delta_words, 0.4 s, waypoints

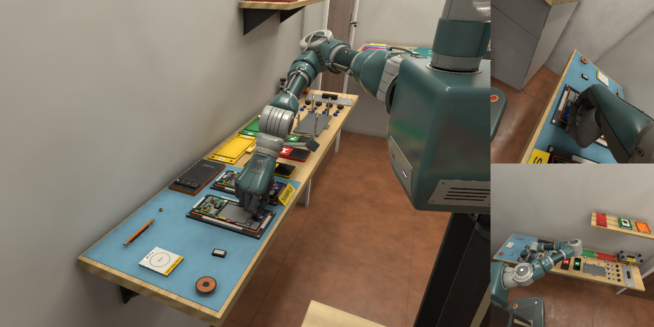R 32 512 690, -1 100 1, -51 0 -86, 0, tips 17 37 107, 19 52 108, 6 43 74, -10 40 66, -21 39 60. Base. Camera 1325, 0 48 88, 100 0 0

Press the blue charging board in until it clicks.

R left 3 down 5 near 1 open 1t500506497i501495497m500500499r500501499l500500499 B500500500
